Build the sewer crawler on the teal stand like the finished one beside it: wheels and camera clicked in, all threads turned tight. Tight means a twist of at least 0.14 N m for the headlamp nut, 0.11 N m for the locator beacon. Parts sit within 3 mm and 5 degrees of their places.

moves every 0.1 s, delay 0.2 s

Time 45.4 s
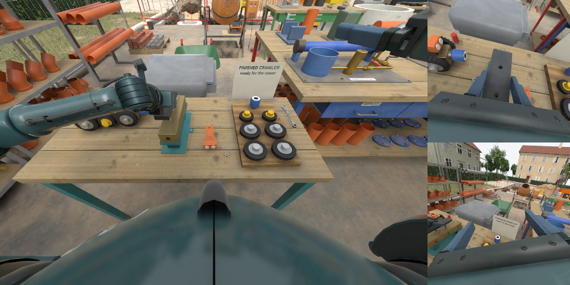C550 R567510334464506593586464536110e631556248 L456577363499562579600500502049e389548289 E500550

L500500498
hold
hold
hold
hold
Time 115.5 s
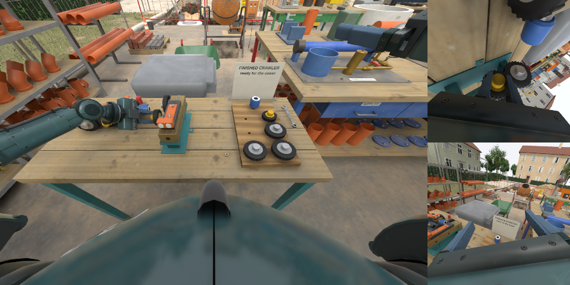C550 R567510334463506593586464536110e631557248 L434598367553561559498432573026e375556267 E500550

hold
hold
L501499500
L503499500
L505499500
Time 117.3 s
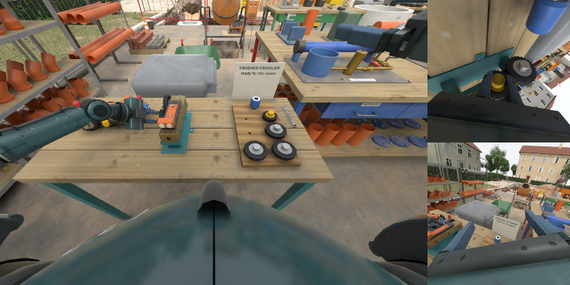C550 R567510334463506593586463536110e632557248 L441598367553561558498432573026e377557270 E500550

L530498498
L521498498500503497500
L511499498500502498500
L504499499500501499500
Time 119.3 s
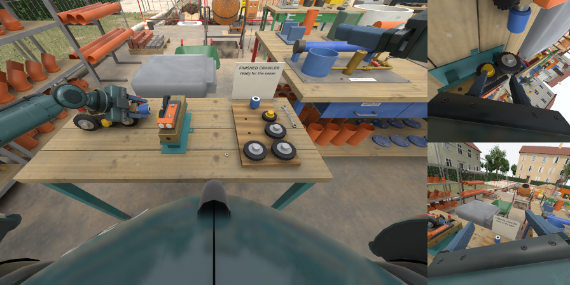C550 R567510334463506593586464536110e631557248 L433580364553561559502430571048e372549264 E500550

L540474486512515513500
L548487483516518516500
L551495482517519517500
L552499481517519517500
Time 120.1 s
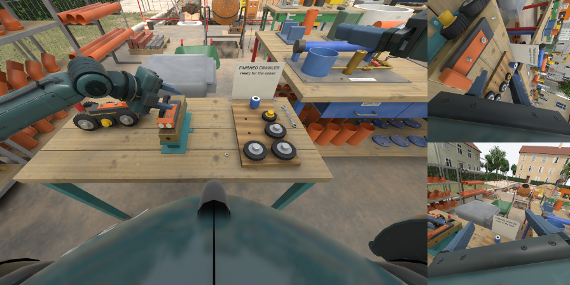C550 R567510334464506593586464536110e631556248 L472567351554560559562424521048e380549279 E500550

L551505481517519516500
L551508482517519516500e532499530
L551510482517518517500
L550513482517518516500
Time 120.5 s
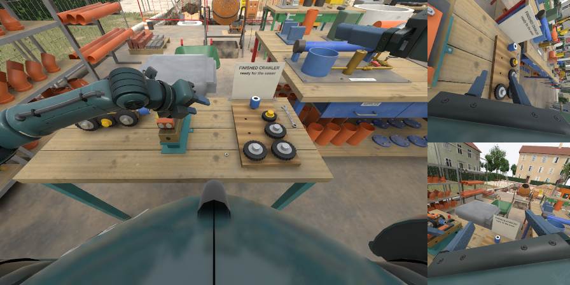C550 R567510334464506593586464536110e631557248 L497570342555560558581446479048e393550292 E500550

L548518482516517516500
L546523483515516515500
L544528484514516514500
L540530485513515513500
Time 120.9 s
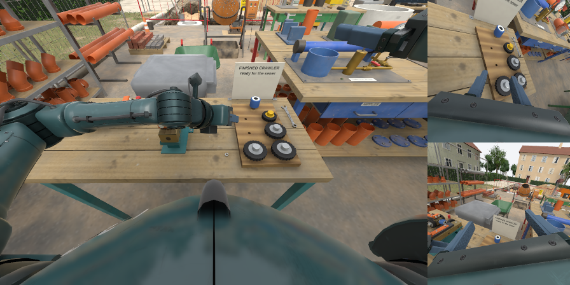C550 R567510334464506593586464536110e631557248 L518578335555559558582474448048e411551304 E500550

L536528487512513512500
L529522490510510509500
L519514493507507506500
L509507496503504503500
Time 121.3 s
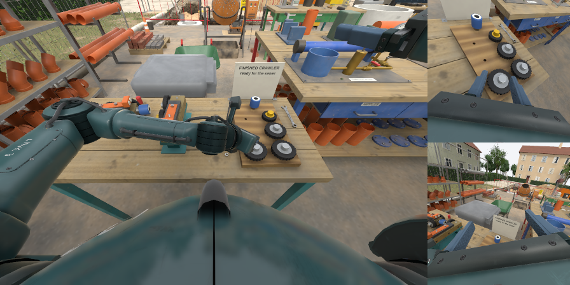C550 R567510334464506593586464536110e631557248 L533589330556559558573497432048e426553309 E500550

hold
hold
L500500500500500500500
hold
L505509504
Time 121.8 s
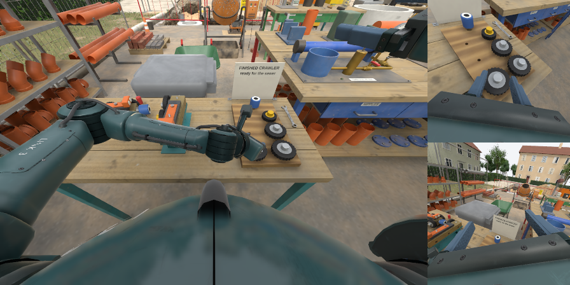C550 R567510334463506593586464536110e631557248 L534591329556559558572500430048e429554309 E500550

L513526510
L515533511
L510527508
L505515504
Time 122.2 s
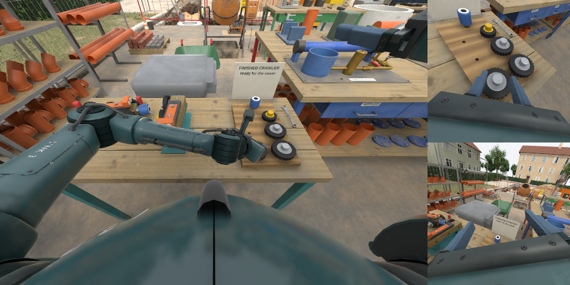C550 R567510334463506593586464536110e631557248 L539601333556559558572500430048e433558308 E500550

L501506501
L500502500
hold
hold
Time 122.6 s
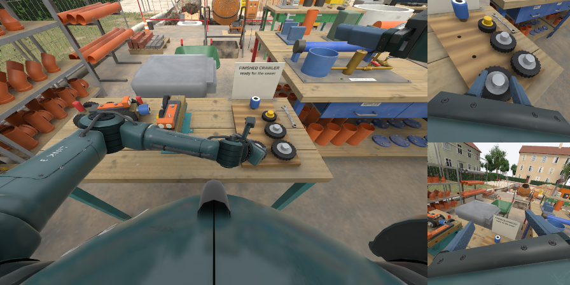C550 R567510334463506593586464536110e631557248 L540604334556559558572500430048e435561308 E500550

L500499500500500500460
L500499500500500500460
L500500500500500500460
L500500500500500500467
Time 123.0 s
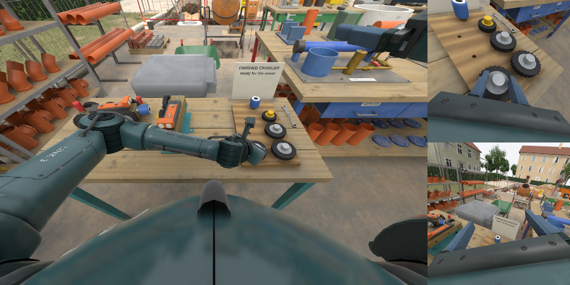C550 R567510334463506593586464536110e631557248 L540603334556559558572500430033e435561308 E500550

hold
hold
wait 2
L500486500
L499471501
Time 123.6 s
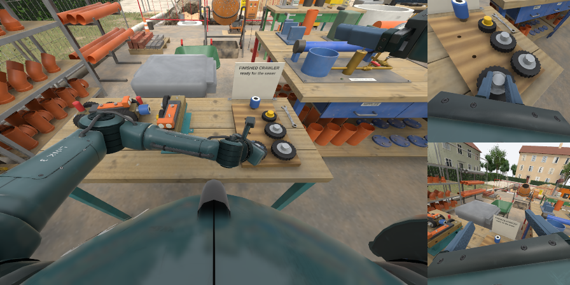C550 R567510334463506593586464536110e631557248 L539603334556559558572500430026e435561308 E500550

L493458502498498498500
L484454504495495495500
L472458507491491490500
L462464509488487487500
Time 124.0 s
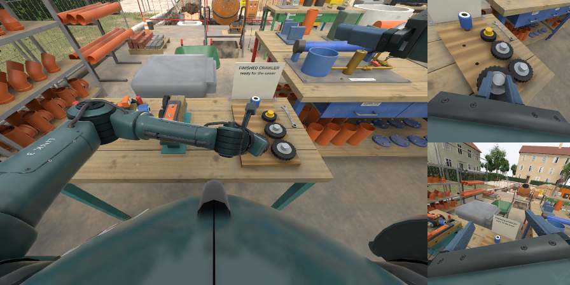C550 R567510334463506593586464536110e631557248 L535585335556559557575492434026e430552310 E500550

L456469510487486486500
L455471510486485486500
L453476511485485485500
L451480512484484484500
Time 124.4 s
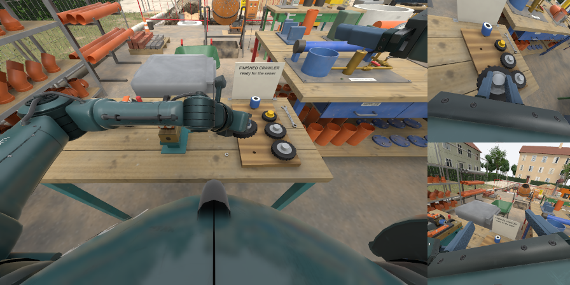C550 R567510334463506593586464536110e631557248 L516572339557559557582464456026e412549305 E500550

L449485512484483484500
L448488512484483484500
L448491512483484484500
L448494512483484483500
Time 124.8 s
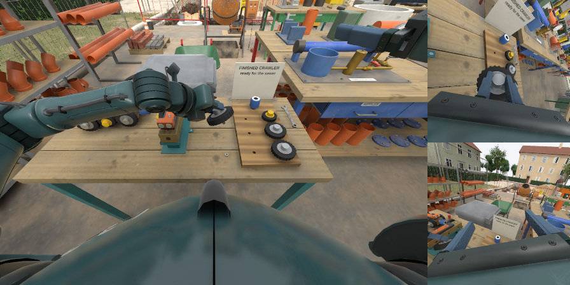C550 R567510334463506593586464536110e631557248 L496566343557559557578440484026e393549293 E500550

L447496512484483483500
L447497512483483484500
L447498512483483484500
L447499512483483484500
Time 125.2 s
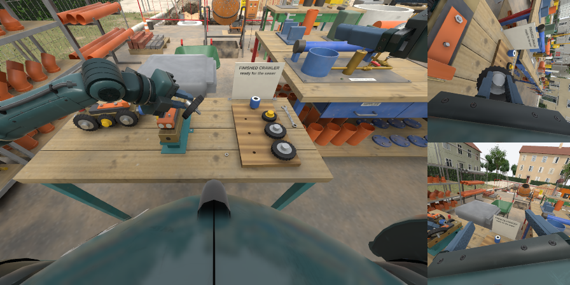C550 R567510334463506593586464536110e631557248 L473564348558559556560422520026e379548277 E500550

L447500512483483484500
L447501512483483484500
L448504512483483484500
L450509512484484485500
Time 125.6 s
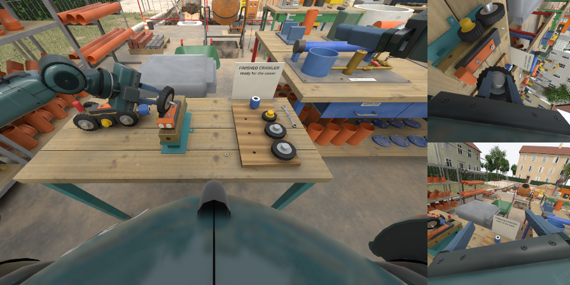C550 R567510334463506593586464536110e631557248 L449564353558559556531420552026e371546264 E500550

L458523509487487487500
L469537506490490490500
L481544504493493494500
L491541502
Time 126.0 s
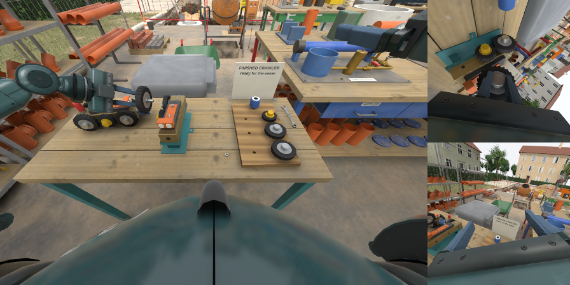C550 R567510334463506593586464536110e631557248 L430577357559559556501430572026e369546257 E500550

L496530500499499499500
L498518500
L500507500
hold
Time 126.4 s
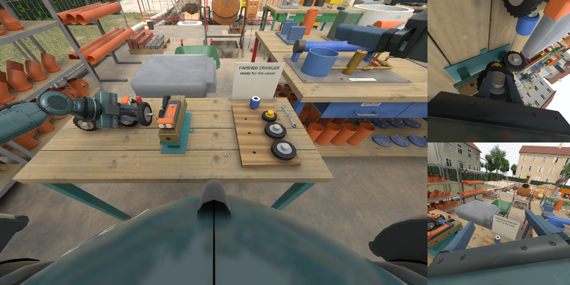C550 R567510334463506593586464536110e631557248 L428588357559559556499432573026e369550256 E500550

hold
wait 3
L500499499500500499500
hold
L500499500
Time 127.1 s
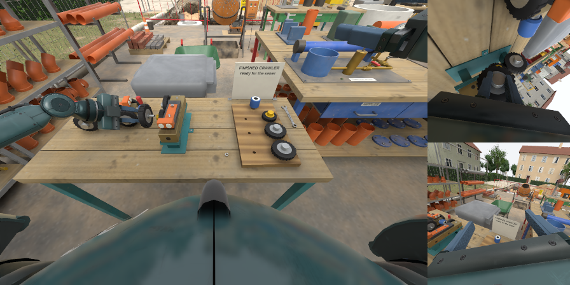C550 R567510334463506593586464536110e631557248 L428588357559559556498432573026e369550256 E500550

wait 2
L502509489
L505518479
L506521476
L505518479500500500500
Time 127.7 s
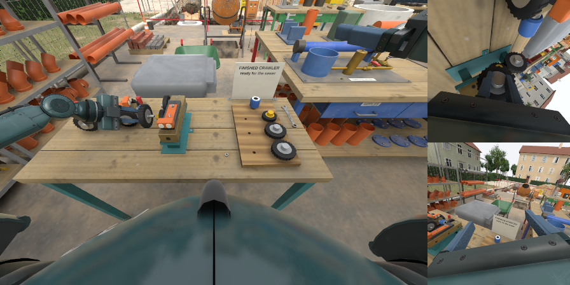C550 R567510334463506593586464536110e631557248 L429592353559558556498432573026e368549253 E500550

L504513485
L503507491
L505503496
L508500499
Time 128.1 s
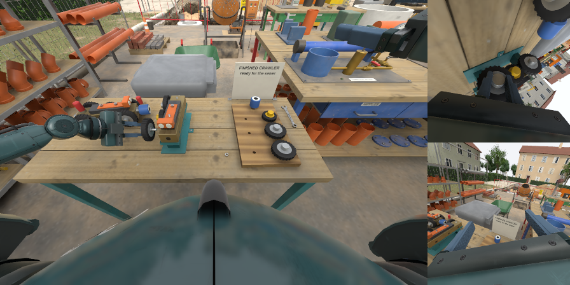C550 R567510334463506593586464536110e631557248 L431598347559559556498432573026e367548250 E500550

L509499500
L507499500
L504499500
hold
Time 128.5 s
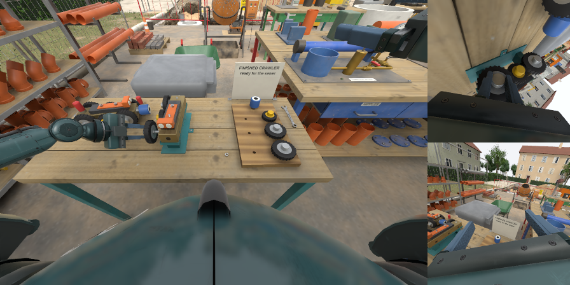C550 R567510334463506593586464536110e631557248 L434599346558559556499432573026e368549251 E500550

hold
L502499500
L504499499
L505499499
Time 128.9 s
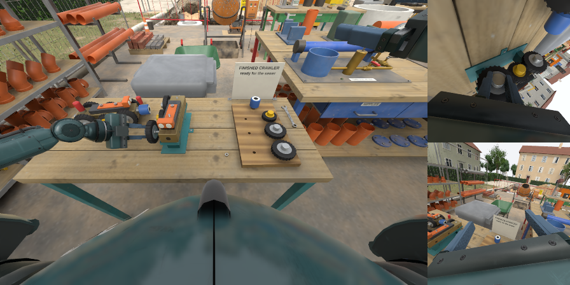C550 R567510334463506593586464536110e631557248 L435598346559559556498432573026e368549251 E500550

L505499500
L507499500e501498505
L510499500
L512499500
